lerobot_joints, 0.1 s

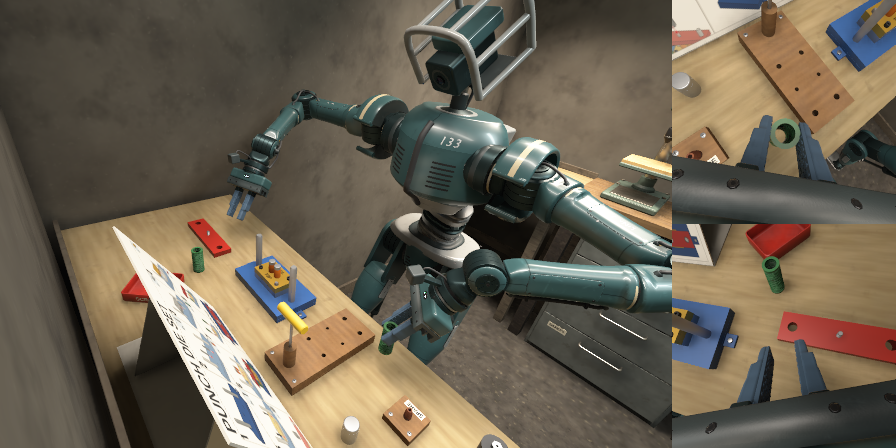R joints 72 87 -87 122 -111 40 18, 453 -331 100, 57 25 -78, 40 -91 1, 25. L joints 72 77 -86 129 -105 46 7, 411 211 102, 39 -44 -81, -74 -67 1, 27. Torso joints 427. Base. Camera 832 463 594, -60 -62 -50, -76 64 11
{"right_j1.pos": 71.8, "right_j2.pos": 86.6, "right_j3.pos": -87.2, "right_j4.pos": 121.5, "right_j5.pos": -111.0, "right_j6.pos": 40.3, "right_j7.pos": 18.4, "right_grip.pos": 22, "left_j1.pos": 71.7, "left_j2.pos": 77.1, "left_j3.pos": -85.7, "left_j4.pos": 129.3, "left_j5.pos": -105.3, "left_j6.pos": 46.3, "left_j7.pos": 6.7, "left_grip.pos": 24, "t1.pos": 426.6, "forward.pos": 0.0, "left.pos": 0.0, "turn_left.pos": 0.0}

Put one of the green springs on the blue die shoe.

{"right_j1.pos": 71.7, "right_j2.pos": 86.6, "right_j3.pos": -87.3, "right_j4.pos": 121.5, "right_j5.pos": -111.1, "right_j6.pos": 40.2, "right_j7.pos": 18.4, "right_grip.pos": 22, "left_j1.pos": 73.9, "left_j2.pos": 67.9, "left_j3.pos": -83.5, "left_j4.pos": 130.0, "left_j5.pos": -111.1, "left_j6.pos": 52.9, "left_j7.pos": 19.6, "left_grip.pos": 0, "t1.pos": 427.2, "forward.pos": 0.0, "left.pos": 0.0, "turn_left.pos": 0.0}
